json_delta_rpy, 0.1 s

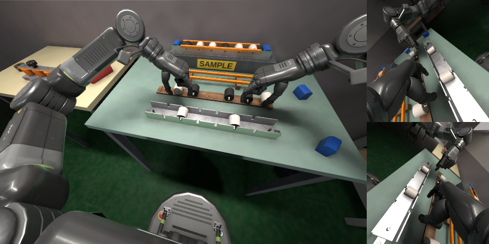R 494 -129 86, -1 9 -100, -1 100 9, 36, tips 16 12 125, 15 81 126, 6 43 71, -10 41 62, -22 40 56. L 489 124 86, -1 -10 -99, 1 99 -10, 35, tips 16 -12 124, 15 -81 125, 6 -43 71, -10 -41 63, -22 -40 55. Base. Camera 163 19 388, 55 17 -82, 23 -97 -4

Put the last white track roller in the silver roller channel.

{"right": {"position": {"x": 15.9, "y": -13.6, "z": 0.1}, "grip": 0.38, "little": {"little_x": 0.4, "little_y": 0.4, "little_z": 1.7}}, "left": {"position": {"x": 16.0, "y": 6.3, "z": -0.2}, "grip": 0.38, "middle": {"middle_x": 0.0, "middle_y": 0.8, "middle_z": 1.2}, "ring": {"ring_x": 0.0, "ring_y": 1.7, "ring_z": 1.2}, "little": {"little_x": 0.2, "little_y": -0.3, "little_z": 0.9}}}
